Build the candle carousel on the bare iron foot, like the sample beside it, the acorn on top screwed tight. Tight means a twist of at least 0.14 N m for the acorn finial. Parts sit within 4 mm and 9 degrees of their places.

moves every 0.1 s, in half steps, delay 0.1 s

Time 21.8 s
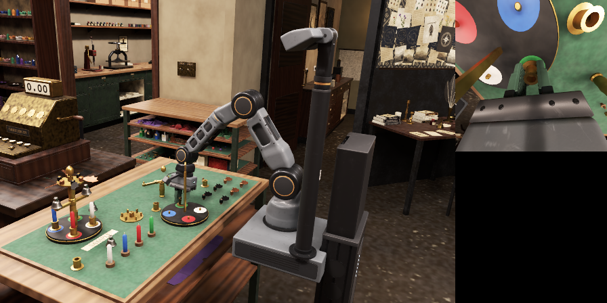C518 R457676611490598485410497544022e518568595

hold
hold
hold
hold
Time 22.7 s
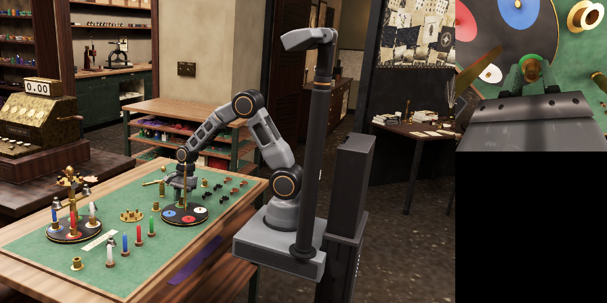C518 R457673612490598485410497544035e520567594

R510456516500508500508
R524458534500528500500
R538466554500552500500
R542480568500566500500
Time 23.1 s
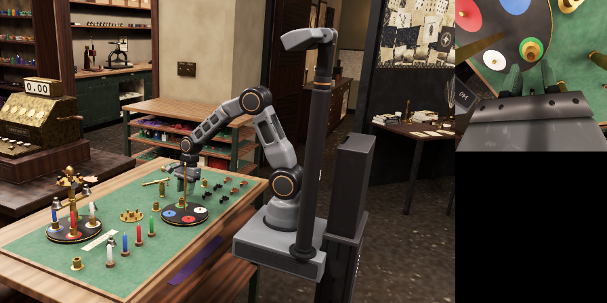C518 R463664619487598488421497562038e528563594

R540492572500572498500
R536500574500572498500
R534504576500574500500
R530508576498574500500
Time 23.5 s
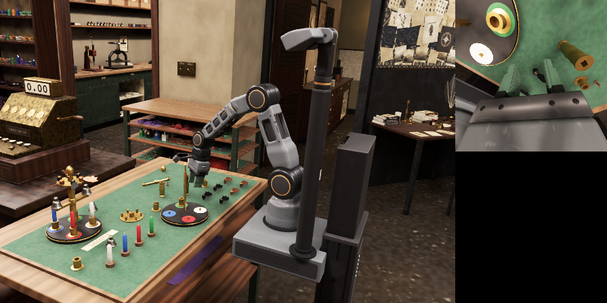C518 R471664635482598496465498594043e532562597

R524510576500572500500
R521512580500572498500
R519512582500574500500
R517516586500574500500
